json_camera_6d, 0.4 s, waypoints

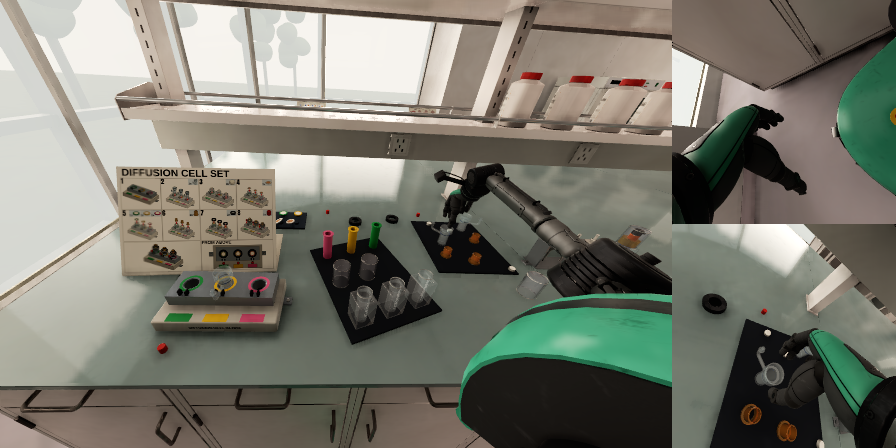R 387 -17 767, -6 84 54, 30 -50 81, 56, tips 14 11 124, 23 82 125, 6 82 125, -10 41 66, -21 39 59. L -359 861 339, -12 92 36, 47 37 -80, 96, tips 15 12 123, 21 -106 124, 4 -106 125, -13 -107 122, -28 -104 102. Base. Head -32 28. Camera 1344, 5 -84 -54
{"right": {"position": [0.387, -0.017, 0.767], "rotation": [-0.953, -0.210, 0.221, 0.298, -0.502, 0.812], "gripper": 0.056, "thumb": [0.014, 0.011, 0.124], "index": [0.023, 0.082, 0.125], "middle": [0.006, 0.082, 0.125], "ring": [-0.010, 0.041, 0.066], "little": [-0.021, 0.039, 0.059]}, "left": {"position": [-0.359, 0.861, 0.339], "rotation": [0.874, -0.076, 0.481, 0.472, 0.374, -0.799], "gripper": 0.096, "thumb": [0.015, 0.012, 0.123], "index": [0.021, -0.106, 0.124], "middle": [0.004, -0.106, 0.125], "ring": [-0.013, -0.107, 0.122], "little": [-0.028, -0.104, 0.102]}, "base": [0.000, 0.000, 0.000], "head": [-0.558, 0.490]}

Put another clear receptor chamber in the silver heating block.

{"right": {"position": [0.393, -0.017, 0.777], "rotation": [-0.923, -0.247, 0.293, 0.380, -0.483, 0.789], "gripper": 0.056, "thumb": [0.015, 0.012, 0.124], "index": [0.023, 0.081, 0.125], "middle": [0.006, 0.081, 0.125], "ring": [-0.010, 0.040, 0.065], "little": [-0.021, 0.039, 0.059]}, "left": {"position": [-0.359, 0.861, 0.339], "rotation": [0.874, -0.077, 0.481, 0.472, 0.374, -0.798], "gripper": 0.096, "thumb": [0.015, 0.012, 0.123], "index": [0.021, -0.106, 0.124], "middle": [0.004, -0.106, 0.125], "ring": [-0.013, -0.107, 0.122], "little": [-0.028, -0.104, 0.102]}, "base": [0.000, 0.000, 0.000], "head": [-0.558, 0.490]}
